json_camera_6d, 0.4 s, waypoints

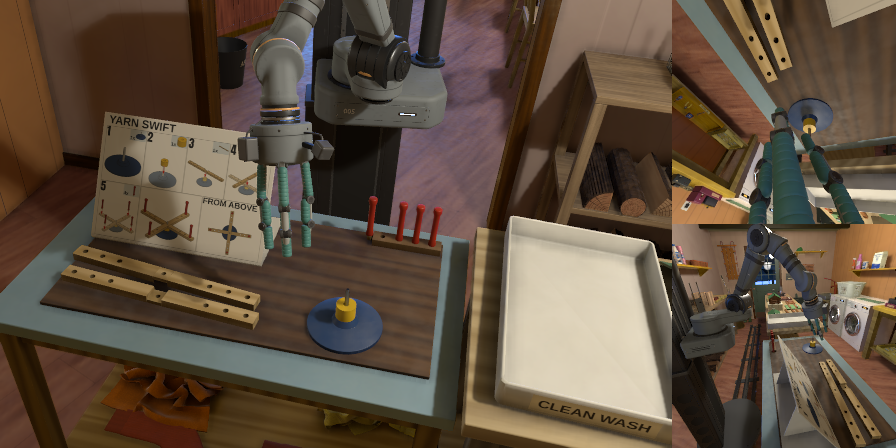R -82 31 1047, 4 97 22, -5 -22 97, 57. Base. Camera 820, 6 -81 -59
{"arm": {"position": [-0.082, 0.031, 1.047], "rotation": [-0.998, 0.047, -0.045, -0.054, -0.218, 0.974], "gripper": 0.057}, "base": [0.000, 0.000, 0.000]}

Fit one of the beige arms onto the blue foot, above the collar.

{"arm": {"position": [-0.218, 0.052, 1.088], "rotation": [-0.995, -0.056, 0.078, 0.093, -0.385, 0.918], "gripper": 0.057}, "base": [0.000, 0.000, 0.000]}
